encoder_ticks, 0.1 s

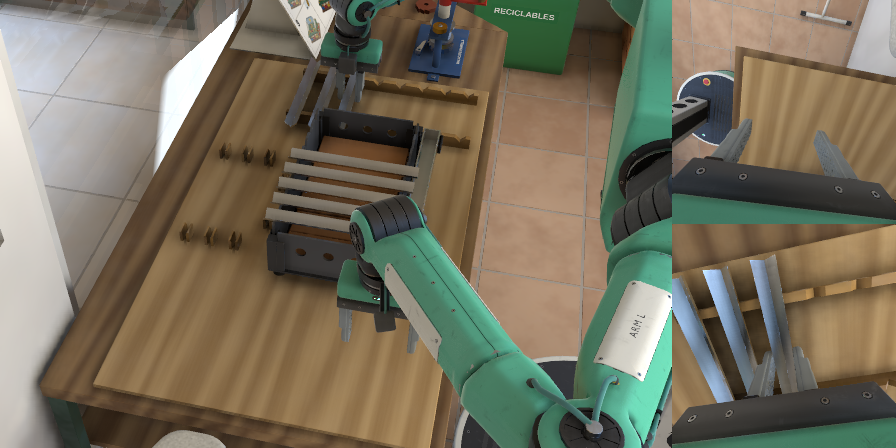R joints 91 45 -105 92 -90 76 -48, 631 -273 41, 1 -1 -100, -100 -8 0, 23. L joints 122 80 -122 132 -87 86 -36, 402 373 142, -1 0 -100, 100 8 -1, 80. Torso joints 640. Base. Camera 252 1129 1121, 19 -68 -71, -96 -29 2
3083,2563,858,3095,1020,2912,1508,23,3438,2964,656,3548,1064,3030,1644,80,640,0,0,2048

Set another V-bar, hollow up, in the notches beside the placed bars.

3089,2564,861,3099,1023,2920,1506,0,3438,2964,656,3548,1063,3030,1643,80,640,0,0,2048
